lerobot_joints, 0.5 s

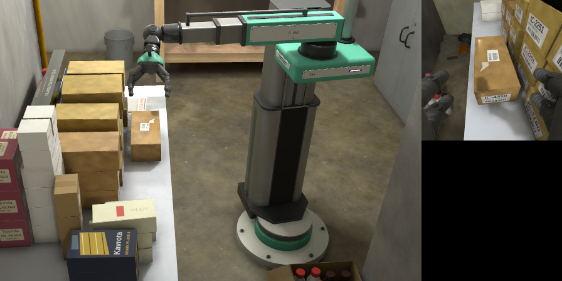R joints 92 79 112 62 -80 6, 237 -723 1078, 86 -21 -46, -24 -97 0, 107, tips 18 -62 147, 18 61 147, -18 62 147, -18 -62 147. Torso joints 862. Camera 1831 -974 1962, -79 24 -56, 26 96 4
{"j1.pos": 92.1, "j2.pos": 78.7, "j3.pos": 111.7, "j4.pos": 61.9, "j5.pos": -79.5, "j6.pos": 5.7, "grip.pos": 85, "thumb_x.pos": 18.3, "thumb_y.pos": -61.8, "thumb_z.pos": 146.6, "index_x.pos": 18.4, "index_y.pos": 61.4, "index_z.pos": 146.7, "middle_x.pos": -18.4, "middle_y.pos": 61.6, "middle_z.pos": 146.7, "ring_x.pos": -18.4, "ring_y.pos": -62.0, "ring_z.pos": 146.8, "t1.pos": 862.1}

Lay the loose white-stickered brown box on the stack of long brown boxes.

{"j1.pos": 92.3, "j2.pos": 78.5, "j3.pos": 111.5, "j4.pos": 63.1, "j5.pos": -79.6, "j6.pos": 5.4, "grip.pos": 85, "thumb_x.pos": 18.3, "thumb_y.pos": -61.9, "thumb_z.pos": 146.6, "index_x.pos": 18.4, "index_y.pos": 61.8, "index_z.pos": 146.6, "middle_x.pos": -18.4, "middle_y.pos": 62.0, "middle_z.pos": 146.7, "ring_x.pos": -18.4, "ring_y.pos": -62.3, "ring_z.pos": 146.7, "t1.pos": 804.2}
